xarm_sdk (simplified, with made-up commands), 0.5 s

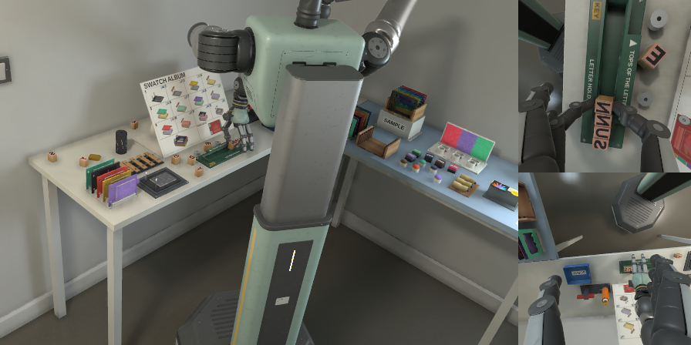R 409 -221 365, 0 0 -100, -50 86 0, 126, tips 0 -75 145, 23 74 147, 0 74 147, -23 74 147. L 467 10 40, -19 12 -98, 83 54 -9, 26, tips 0 21 143, 23 -80 144, 0 -23 146, -23 -80 144. Base. Camera -1231 642 1074, 77 -35 -54, -32 -94 15
right.set_servo_cartesian([408.7, -221.1, 365.1, 179.8, -0.1, -149.9])
right.set_gripper_position(850)
right.move_thumb(0.0, -75.3, 145.1)
right.move_index(23.0, 73.7, 146.7)
right.move_middle(0.0, 73.7, 146.7)
right.move_ring(-23.0, 73.6, 146.7)
left.set_servo_cartesian([467.1, 9.9, 39.7, -174.6, -11.5, 122.0])
left.set_gripper_position(173)
left.move_thumb(0.0, 20.6, 143.4)
left.move_index(23.0, -79.9, 144.1)
left.move_middle(0.0, -22.7, 146.4)
left.move_ring(-23.0, -79.6, 144.0)
base.move(0.0, 0.0, 0.0)

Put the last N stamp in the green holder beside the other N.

right.set_servo_cartesian([409.6, -221.2, 364.9, 179.8, -0.1, -149.9])
right.move_index(23.0, 73.6, 146.8)
left.set_servo_cartesian([461.6, 16.1, 57.8, -174.0, -11.1, 119.3])
left.set_gripper_position(267)
left.move_thumb(0.0, 31.7, 145.2)
left.move_index(23.0, -80.7, 143.9)
left.move_middle(0.0, -25.3, 146.4)
left.move_ring(-23.0, -80.6, 143.6)
base.move(0.1, 0.0, 0.0)
